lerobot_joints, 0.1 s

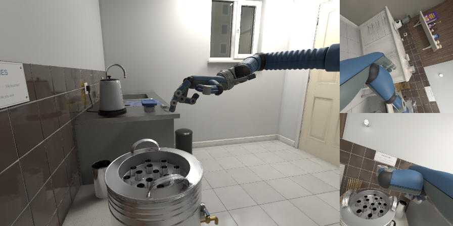R joints 87 111 84 113 18 45 -83, 535 -893 465, 51 -24 -83, 47 -73 50, 0, tips 103 83 94, 37 128 203, 9 65 103, -18 60 94. L joints 115 29 11 127 -61 69 84, 583 83 437, 15 -99 7, -95 -13 29, 154, tips 26 17 196, 37 -167 199, 7 -168 200, -22 -169 194. Torso joints 226. Camera 1143 -565 620, -81 -54 -22, -55 84 -2
{"right_j1.pos": 86.6, "right_j2.pos": 110.7, "right_j3.pos": 84.4, "right_j4.pos": 113.1, "right_j5.pos": 18.4, "right_j6.pos": 45.0, "right_j7.pos": -82.5, "right_grip.pos": 0, "right_thumb_x.pos": 102.9, "right_thumb_y.pos": 83.0, "right_thumb_z.pos": 94.4, "right_index_x.pos": 37.4, "right_index_y.pos": 128.3, "right_index_z.pos": 203.0, "right_middle_x.pos": 9.4, "right_middle_y.pos": 64.7, "right_middle_z.pos": 103.3, "right_ring_x.pos": -17.9, "right_ring_y.pos": 60.3, "right_ring_z.pos": 94.3, "left_j1.pos": 115.1, "left_j2.pos": 29.4, "left_j3.pos": 10.8, "left_j4.pos": 126.6, "left_j5.pos": -60.5, "left_j6.pos": 69.4, "left_j7.pos": 84.2, "left_grip.pos": 100, "left_thumb_x.pos": 26.4, "left_thumb_y.pos": 17.3, "left_thumb_z.pos": 196.4, "left_index_x.pos": 37.1, "left_index_y.pos": -167.0, "left_index_z.pos": 198.5, "left_middle_x.pos": 7.0, "left_middle_y.pos": -167.6, "left_middle_z.pos": 199.6, "left_ring_x.pos": -22.1, "left_ring_y.pos": -168.6, "left_ring_z.pos": 193.6, "t1.pos": 225.7}

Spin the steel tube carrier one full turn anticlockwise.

{"right_j1.pos": 82.7, "right_j2.pos": 105.8, "right_j3.pos": 84.0, "right_j4.pos": 108.4, "right_j5.pos": 19.4, "right_j6.pos": 50.0, "right_j7.pos": -90.1, "right_grip.pos": 0, "right_thumb_x.pos": 102.7, "right_thumb_y.pos": 82.7, "right_thumb_z.pos": 94.6, "right_index_x.pos": 37.4, "right_index_y.pos": 122.3, "right_index_z.pos": 202.0, "right_middle_x.pos": 9.3, "right_middle_y.pos": 64.7, "right_middle_z.pos": 103.2, "right_ring_x.pos": -17.8, "right_ring_y.pos": 60.3, "right_ring_z.pos": 94.2, "left_j1.pos": 115.1, "left_j2.pos": 29.4, "left_j3.pos": 10.8, "left_j4.pos": 126.6, "left_j5.pos": -60.6, "left_j6.pos": 69.4, "left_j7.pos": 84.3, "left_grip.pos": 100, "left_thumb_x.pos": 26.4, "left_thumb_y.pos": 17.3, "left_thumb_z.pos": 196.4, "left_index_x.pos": 37.1, "left_index_y.pos": -167.0, "left_index_z.pos": 198.5, "left_middle_x.pos": 7.0, "left_middle_y.pos": -167.6, "left_middle_z.pos": 199.6, "left_ring_x.pos": -22.1, "left_ring_y.pos": -168.6, "left_ring_z.pos": 193.6, "t1.pos": 225.6}
